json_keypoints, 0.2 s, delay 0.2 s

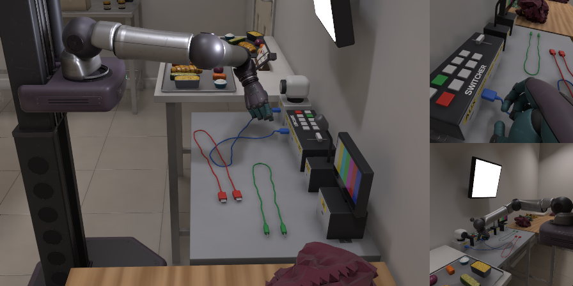R 631 110 862, 47 -1 -88, -6 -100 -2, 7, tips 18 31 106, 18 63 107, 6 43 74, -10 40 66, -21 39 60. Base. Camera 371 -1280 1518, 4 88 -47, 100 -4 1
{"arm": {"points": [574.3, 111.7, 967.8, 631.8, 123.8, 862.3, 630.3, 96.9, 861.9], "thumb": [17.7, 31.3, 106.2], "index": [17.8, 63.1, 107.4], "middle": [6.1, 43.5, 74.1], "ring": [-9.6, 40.1, 65.7], "little": [-21.2, 39.3, 59.8]}, "base": [0.0, 0.0, 0.000]}

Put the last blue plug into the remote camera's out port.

{"arm": {"points": [573.0, 58.8, 965.9, 630.9, 70.2, 860.6, 629.7, 43.4, 860.4], "thumb": [17.7, 31.1, 106.3], "index": [17.8, 62.6, 107.1], "middle": [5.7, 43.1, 74.0], "ring": [-9.6, 40.0, 65.4], "little": [-21.0, 39.3, 59.9]}, "base": [-0.1, 0.0, 0.000]}
